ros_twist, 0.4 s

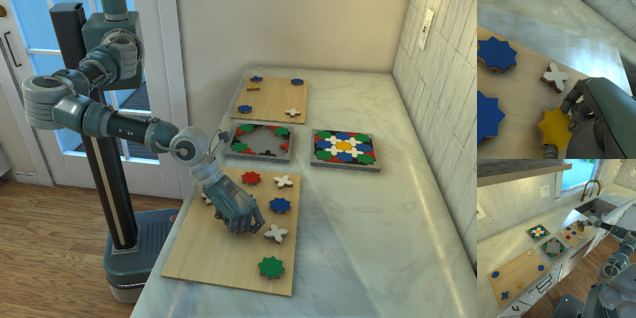R 332 -679 19, 0 0 -100, 77 -64 0, 25, tips 16 19 107, 16 75 108, 6 43 68, -10 40 59, -21 40 54. Base. Camera 246 -1253 610, 12 81 -57, 99 -16 -1

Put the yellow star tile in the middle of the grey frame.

twist: {linear: {x: 0.049, y: 0.145, z: 0.076}, angular: {x: 0.00, y: 0.00, z: -0.01}}
gripper: {position: 0.011}
thumb: {thumb_x: 0.000, thumb_y: 0.000, thumb_z: 0.000}
index: {index_x: 0.000, index_y: 0.000, index_z: 0.000}
middle: {middle_x: 0.000, middle_y: 0.001, middle_z: -0.010}
ring: {ring_x: -0.001, ring_y: 0.003, ring_z: -0.006}
little: {little_x: -0.001, little_y: 0.003, little_z: -0.006}
cmd_vel: {linear: {x: 0.000, y: 0.000}, angular: {z: 0.000}}
